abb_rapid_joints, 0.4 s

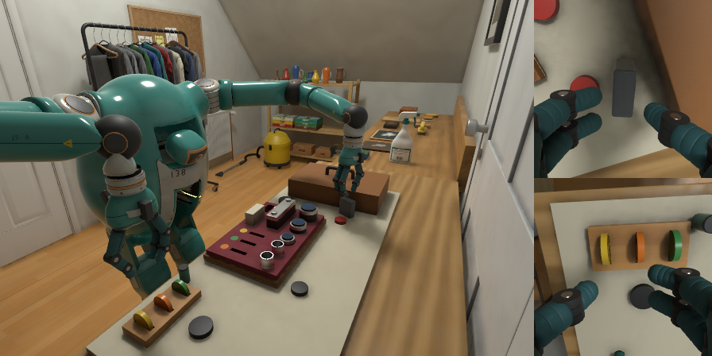R joints 63 95 -52 128 96 -83 -40, 344 -333 162, 0 0 -100, 0 100 0, 39, tips 0 -28 145, 12 27 147, -12 28 147. L joints 87 60 -79 75 -86 80 99, 559 286 109, 0 0 -100, 42 91 0, 32, tips 0 25 145, 12 -24 146, -12 -24 146. Torso joints 475. Base. Camera 775 -608 508, -47 80 -37, 87 50 -2
T_ROB_R: MoveAbsJ [63.4,94.6,-52.0,127.8,96.3,-83.3,-39.5], vmax, fine, tool0;
T_ROB_R: g_MoveTo 38.6;
T_ROB_R: Set_thumb [0.0,-28.2,145.5];
T_ROB_R: Set_index [11.5,27.3,146.9];
T_ROB_R: Set_middle [-11.5,27.5,146.8];
T_ROB_L: MoveAbsJ [87.0,59.5,-78.6,75.5,-86.0,80.4,99.3], vmax, fine, tool0;
T_ROB_L: g_MoveTo 32.3;
T_ROB_L: Set_thumb [0.0,25.2,145.3];
T_ROB_L: Set_index [11.5,-24.2,146.4];
T_ROB_L: Set_middle [-11.5,-24.3,146.5];
Set_torso [475.2];
Set_base [0.0,0.0,0.0];

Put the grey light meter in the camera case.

T_ROB_R: g_MoveTo 39.0;
T_ROB_R: Set_thumb [0.0,-29.1,145.4];
T_ROB_R: Set_index [11.5,27.4,146.8];
T_ROB_R: Set_middle [-11.5,27.6,146.8];
T_ROB_L: MoveAbsJ [83.8,57.6,-79.4,73.8,-87.4,77.0,98.5], vmax, fine, tool0;
T_ROB_L: g_MoveTo 32.5;
T_ROB_L: Set_thumb [0.0,25.5,145.4];
T_ROB_L: Set_index [11.5,-24.1,146.2];
T_ROB_L: Set_middle [-11.5,-24.2,146.2];
Set_base [0.0,0.2,0.0];
